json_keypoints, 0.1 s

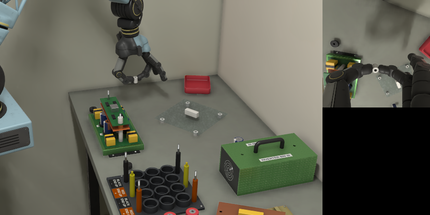R 647 180 112, 11 -1 -99, 99 -6 11, 11, tips 0 -20 157, 30 94 177, 0 14 159, -30 94 177. Base. Camera -180 -1329 922, 46 75 -47, 86 -52 2
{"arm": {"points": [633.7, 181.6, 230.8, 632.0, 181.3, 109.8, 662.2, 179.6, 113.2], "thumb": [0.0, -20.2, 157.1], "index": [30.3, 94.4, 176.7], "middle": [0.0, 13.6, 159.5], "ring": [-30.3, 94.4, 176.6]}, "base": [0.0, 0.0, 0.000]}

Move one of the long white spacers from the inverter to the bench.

{"arm": {"points": [672.4, 193.6, 189.4, 677.3, 193.4, 69.1, 697.2, 193.3, 71.6], "thumb": [0.0, -13.8, 154.1], "index": [30.3, 94.3, 176.7], "middle": [0.0, 2.7, 154.2], "ring": [-30.3, 94.3, 176.7]}, "base": [-0.1, 0.0, 0.000]}
